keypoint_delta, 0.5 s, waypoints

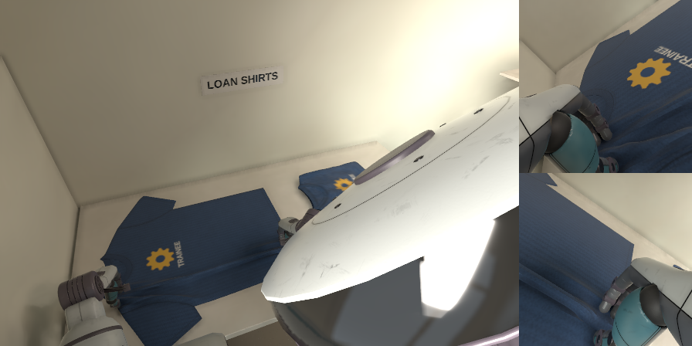R 99 938 757, -1 100 0, -33 0 94, 28, tips 21 35 152, 30 83 154, 6 83 154. L -470 938 555, 0 100 1, 33 1 -94, 28, tips 21 -34 153, 30 -82 154, 6 -82 154. Base. Camera 959, 0 62 79, 100 1 0

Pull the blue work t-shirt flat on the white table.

R500503499497500511503500493t501512497i500492498m500497499 L501503501495500509502500489t501486497i500507498m500502499 B500500500
